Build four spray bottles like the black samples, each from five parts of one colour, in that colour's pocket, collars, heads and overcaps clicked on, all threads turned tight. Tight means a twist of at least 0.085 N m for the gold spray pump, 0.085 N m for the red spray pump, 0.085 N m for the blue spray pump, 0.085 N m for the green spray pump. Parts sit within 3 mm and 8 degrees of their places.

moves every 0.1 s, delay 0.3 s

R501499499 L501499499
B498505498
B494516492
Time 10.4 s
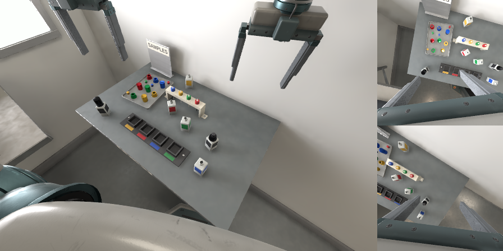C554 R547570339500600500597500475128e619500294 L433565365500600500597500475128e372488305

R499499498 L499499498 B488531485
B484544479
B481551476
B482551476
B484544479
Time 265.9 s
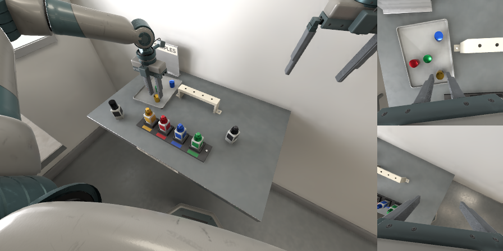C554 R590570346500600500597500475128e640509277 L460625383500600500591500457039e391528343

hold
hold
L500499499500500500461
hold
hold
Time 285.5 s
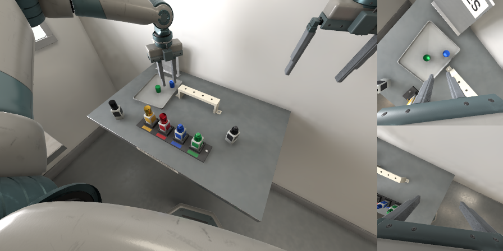C554 R590570346500600500597500475128e640510277 L476614394501600499591500542041e406522349

L500517516
L500513506
hold
hold
hold
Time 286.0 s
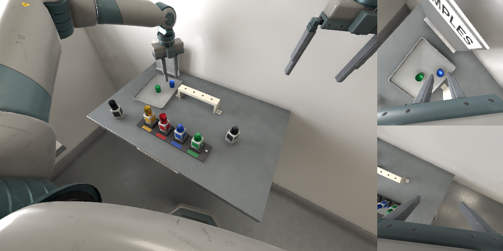C554 R590570345500600500597500475128e640510277 L477622409501600499591500542041e416530353

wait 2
L499504500
L499509500
L500514500
L500516499
L500514499e508506503
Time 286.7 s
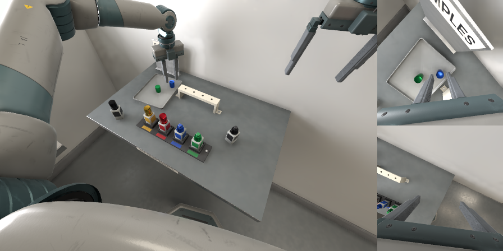C554 R590570345500600500597500475128e640510277 L477623410501600500591500542041e416532354

L500510499e506505502
hold
L500501499
hold
L499499499500500501460
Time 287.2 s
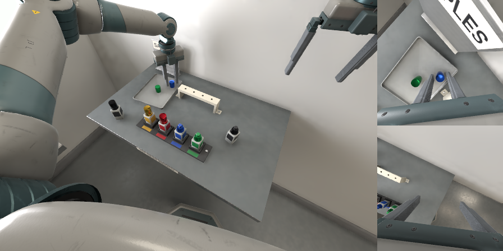C554 R590570345500600500597500475128e640510277 L477629410500600500591500542041e417534354

hold
hold
hold
L500498499
L500493499
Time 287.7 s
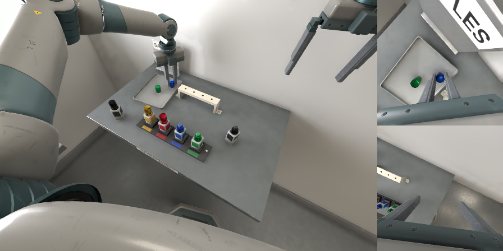C554 R590570345500600500597500475128e640509277 L477630410500600500591500542026e417535355

L500485498
L501472494
L502460487
L504455473
L506456460e485470489
L508464447e483470487
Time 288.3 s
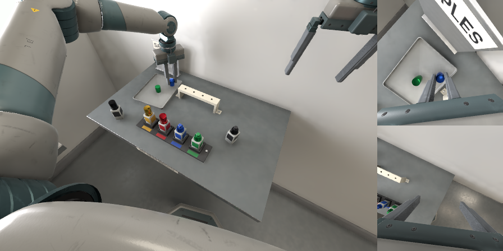C554 R590570345500600500597500475128e640510277 L477626410500600500591500542027e417533354

L510472438e484472487
L510481433e485477488
L511485430e488481490
L511488430e491482491
L512488429e495483492
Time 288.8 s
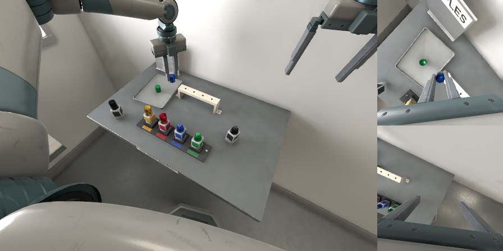C554 R590570345500600500597500475128e640509277 L480610394500600501591500542027e410520349

L512488430e499483493
L512489429e502483494
L512489429e506482495
L512490430e510482496
L511492433e514483497
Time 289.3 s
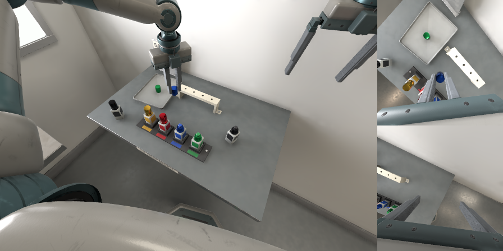C554 R590570346500600500597500475128e640510277 L484605367500600501591500542027e406512345

L510495438e516486499
L508501450e516492502
L506506464e513497504
L503509479e510503505
L501509490e506504504
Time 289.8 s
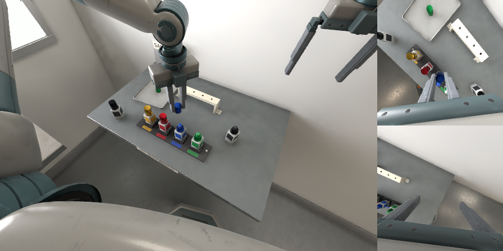C554 R590570346500600500597500475128e640510277 L489601340500600501591500542027e410504343

L500506496
hold
hold
hold
hold
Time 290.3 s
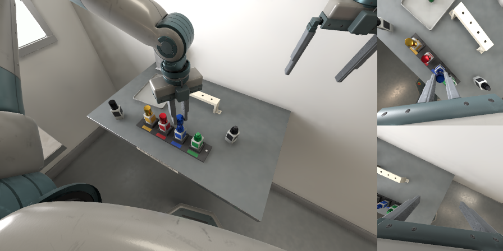C554 R590570346500600500597500475128e640510277 L491604330500600500591500542027e414503344

hold
hold
L499500499
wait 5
L499502499
L498505499
L498509499
L499511499500500499500
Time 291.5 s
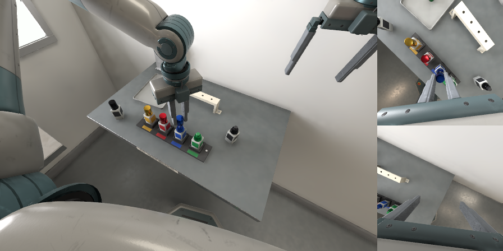C554 R590570346500600500597500475128e640510277 L491604330500600500591500542027e414503344

L499510499
L500508499
L499506499
L499505498
L499504498
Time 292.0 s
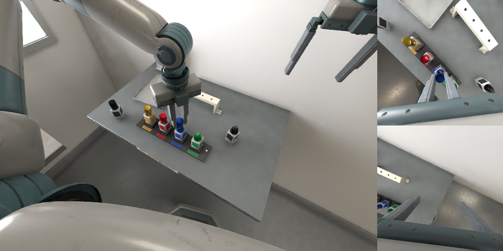C554 R590570346500600500597500475128e640510277 L490608330500600500591500542027e414506345

L500503499
L500502499
hold
L499500499
hold
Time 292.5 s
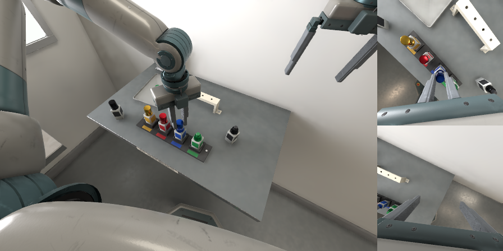C554 R590570346500600500597500475128e640510277 L490610330500600500591500542027e414507346

hold
L499503499
L499506499
L499509499
L500509499
L500509499
L499509499
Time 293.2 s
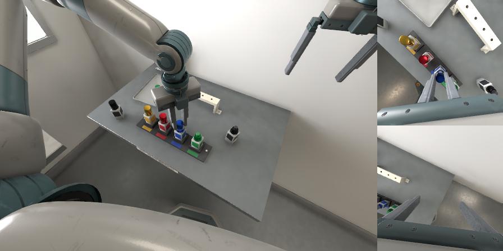C554 R590570346500600500597500475128e640510277 L490611330500600500591500542027e415508346

hold
hold
L499505499
L499501499
L499497499
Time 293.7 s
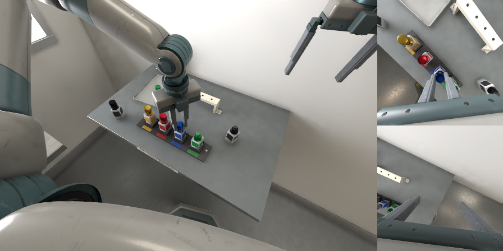C554 R590570346500600500597500475128e640510278 L490613331500600500591499542027e415509348

L499494499
hold
hold
L499497499
hold
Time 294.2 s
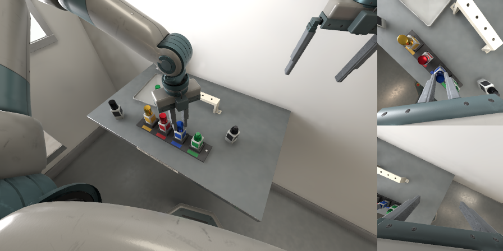C554 R590570346500600500597500475128e639510277 L490613330500600500591500542027e415509347

hold
hold
hold
L500502499
L500504499
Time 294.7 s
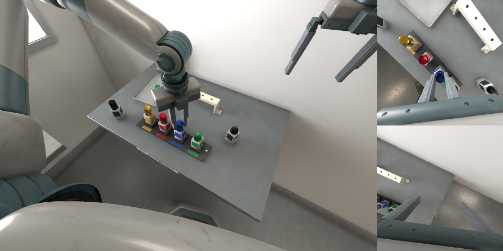C554 R590570346500600500597500475128e640510277 L490611330500600500591500542027e415508347

hold
L499502499500500500511
hold
hold
hold
L500498499
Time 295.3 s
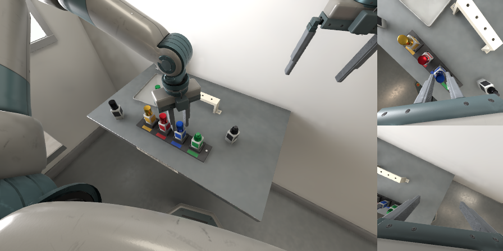C554 R590570346500600500597500475128e640510277 L490613330500600500591500542037e415509347

L500493499e501494498
L499487500
L498479502
L496474507
L490476520
L484482534500500500503
L478492548
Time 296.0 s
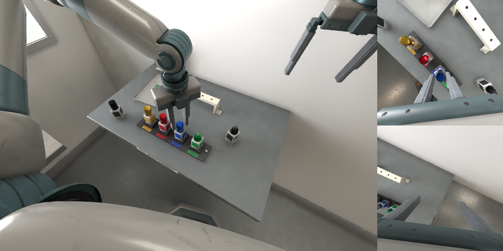C554 R590570346500600500597500475128e640510277 L490610330500600500591500542038e414507346

L474500557
L471507562e474518497
L471510563
L471511563
L472511563
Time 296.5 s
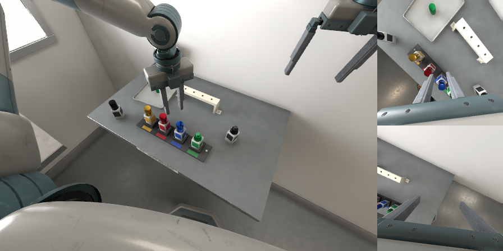C554 R590570346500600500597500475128e640510277 L484604345500600499591500542041e404508343

L471511563
L471512564e496518505
L471513563e502517507
L472516562
L475520557
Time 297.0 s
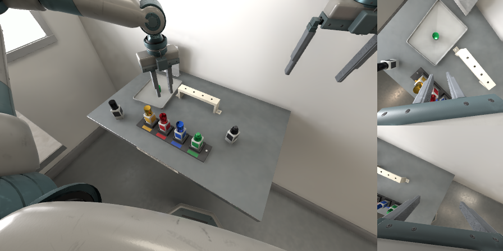C554 R590570346500600500597500475128e640510277 L473608371501600499591500542041e396516342

L478524550
L484525536
L491524522
L497519509
L500513503
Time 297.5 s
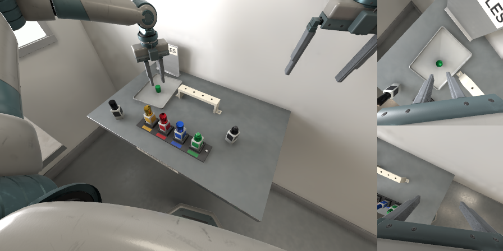C554 R590570346500600500597500475128e640510277 L462615395501600498591500542041e397524345

L500507500
hold
hold
hold
hold
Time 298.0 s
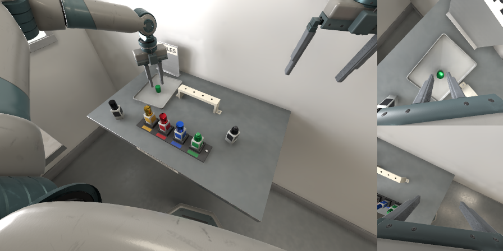C554 R590570345500600500597500475128e640510277 L460623401500600499591500542041e398529347

hold
hold
hold
L501498499
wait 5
L500504498
L500509498e505503503
L500514498
L500516499
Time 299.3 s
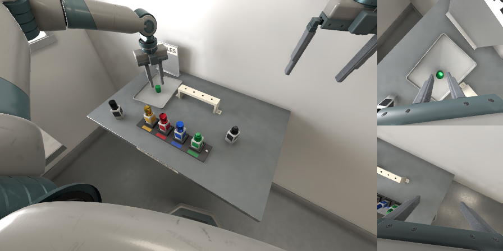C554 R590570345500600500597500475128e640510277 L460623401500600500591500542041e398529347

L499514499
L499510499
L500505499501500500500
hold
hold
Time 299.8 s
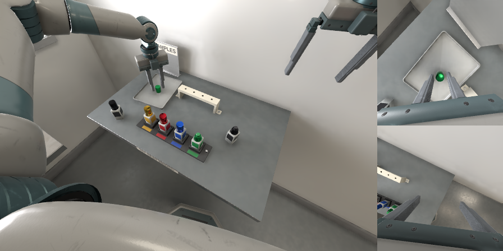C554 R590570345500600500597500475128e640510277 L460629401500600499591500542041e399531348

hold
hold
L500499499500500500460
hold
hold
hold
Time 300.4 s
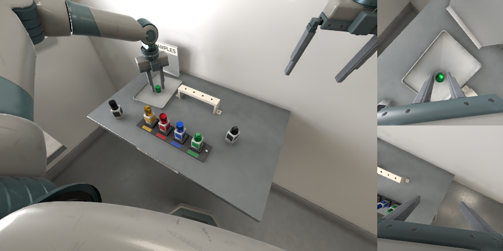C554 R590570345500600500597500475128e640510277 L460630401500600500591500542041e399532348

L500495499
L499490499
L502481495
L506472487
L514467475500501500500
L522467462500502500500e500477494
